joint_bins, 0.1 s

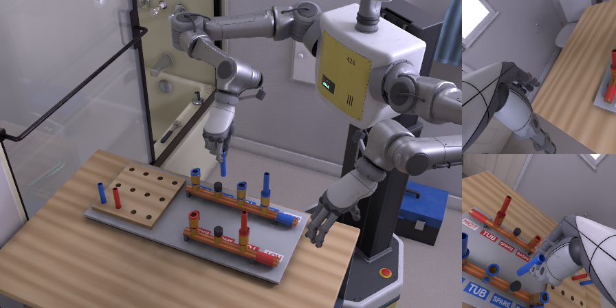R joints 82 42 -70 124 56 -76 69, 572 42 225, 0 0 -100, 83 55 0, 2, tips 16 38 134, 18 63 135, 7 48 68, -11 47 60. L joints 21 108 -12 105 -83 59 -160, 525 457 304, 0 0 -100, -100 0 0, 104, tips 9 10 133, 25 -112 135, 6 -113 135, -11 -113 131. Torso joints 701. Base. Camera 1162 1071 1230, -39 -66 -64, -86 52 0

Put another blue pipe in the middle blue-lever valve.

129 122 126 131 125 124 135 0 128 128 128 128 128 128 128 128 128 128 128 128 128 128 128 128 128 129 128 255 128 128 128 128 128 128 128 128 128 128 128 128 128 128 128 128
